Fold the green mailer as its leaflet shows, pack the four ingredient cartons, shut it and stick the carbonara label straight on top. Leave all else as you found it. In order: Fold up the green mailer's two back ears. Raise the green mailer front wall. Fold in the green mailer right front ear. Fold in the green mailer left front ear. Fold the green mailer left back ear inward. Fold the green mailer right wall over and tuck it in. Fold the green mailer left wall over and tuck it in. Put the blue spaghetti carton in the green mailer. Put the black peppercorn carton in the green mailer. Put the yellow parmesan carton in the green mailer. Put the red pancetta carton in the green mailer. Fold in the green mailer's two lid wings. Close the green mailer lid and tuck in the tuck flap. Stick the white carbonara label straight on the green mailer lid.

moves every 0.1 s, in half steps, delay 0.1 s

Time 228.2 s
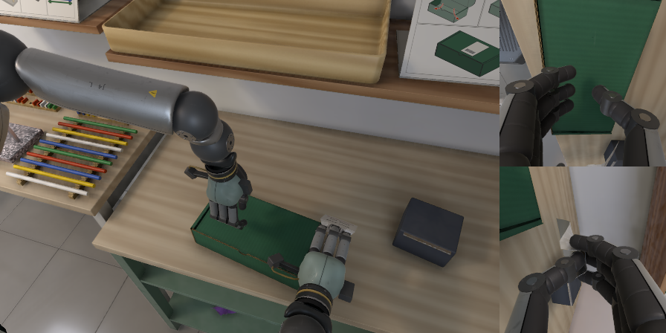C548 R528653337537525590512403522000t500494643i523496643m500507647r477498643e553663230 L481659360511599502544493589018t500519645i523484647m500484647r477483647e404559353

R404496538e334568524 L510488566499500494500t500498499i500501500m500501500r500501500
R402498539502498499500e338546515 L506490541500500496500t500491497i500504499m500504499r500504499
R401502542502496499500e344530506 L502496518t500498500i500502500m500502500r500502500
R414504539m500485493e366514503 Lt500498500i500501500m500501500r500501500
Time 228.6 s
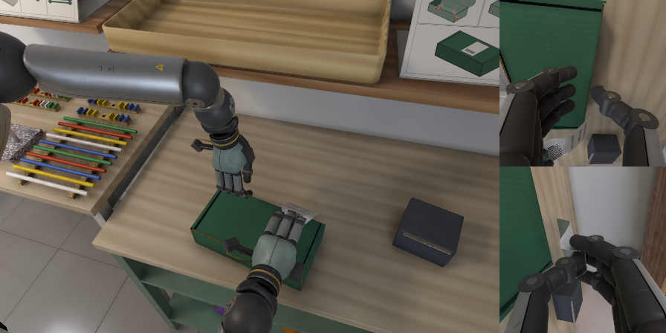C548 R507652346536524590511403522000t500494643i523496643m500507647r477498643e516679235 L484657375516599500544493590015t500518644i523485646m500485646r477484646e404561354

R434502531e398502502 Lt500494498i500504499m500504499r500504499
R458500519e436496499 Lt500500501i500500501m500500501r500501500
R483500506 Lt500497499i500502499m500502499r500502499
Lt500503502i500499501m500499501r500499501
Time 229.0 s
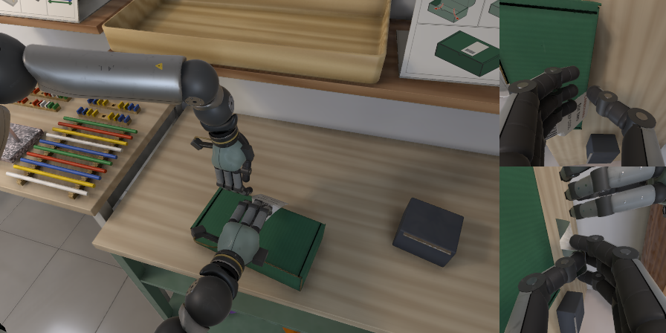C548 R492653353535524591511403522000t500494643i523496643m500506647r477498643e492680235 L483657376516599500544493590009t500513644i523487646m500487646r477487646e404561354

Lt500502501i500499500m500499500
hold
hold
hold
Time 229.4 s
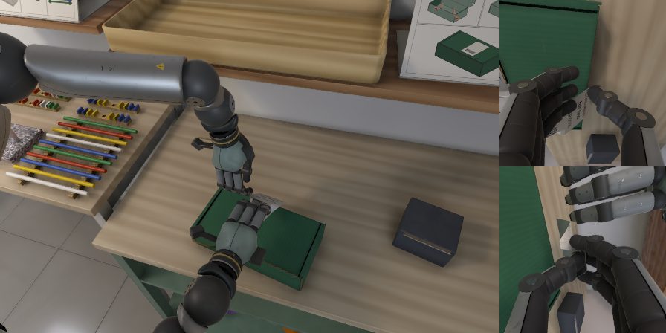C548 R492653353535524591510403521000t500494643i523496643m500506647r477498643e492681235 L484657376516599500544493590011t500515645i523486646m500486646r477486647e404561354

R501498494 L502496496
Rt500509496
R502500496 L501498494
hold
hold
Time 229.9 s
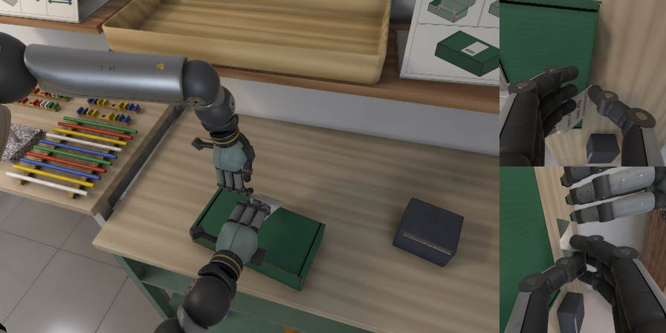C548 R492653353535524591510403521000t500494643i523496643m500506647r477498643e493681235 L484656376516599500544493590012t500515645i523486646m500486646r477486647e404561354

R495508491
R492518486 L504500495
R488528481500502500500 L524508485
R487534480 L545518475501500502500
